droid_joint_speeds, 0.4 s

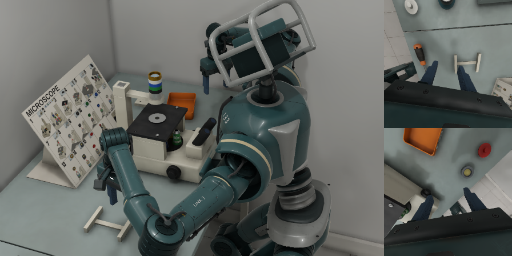R joints 134 89 -108 136 -72 108 -93, 274 -339 186, 1 -2 -100, -61 -79 1, 74. L joints 117 78 -98 126 -75 101 122, 333 318 177, 1 0 -100, 95 -30 1, 48. Torso joints 293. Base. Camera -217 1270 1161, 28 -78 -56, -94 -33 -1

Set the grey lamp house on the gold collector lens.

[-0.40, 0.79, -0.12, 0.11, -0.68, -0.09, -0.62, 0.33, 0.00, 0.00, 0.00, 0.00, 0.00, 0.00, 0.00, 0.56, 0.000, 0.000, 0.000, 0.000]
